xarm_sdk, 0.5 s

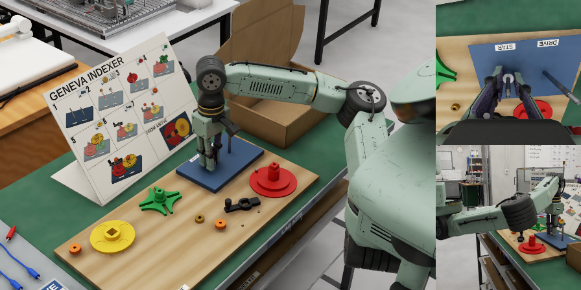R 707 -36 53, 0 0 -100, 0 -100 0, 20. Base. Camera -90 769 926, 56 -58 -59, -72 -69 0
arm.set_servo_cartesian([706.7, -35.9, 53.3, 179.8, -0.1, -0.1])
arm.set_gripper_position(142)
base.move(0.0, 0.0, 0.0)

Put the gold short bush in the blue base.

arm.set_servo_cartesian([706.7, -35.9, 53.2, 179.9, -0.1, -0.1])
arm.set_gripper_position(221)
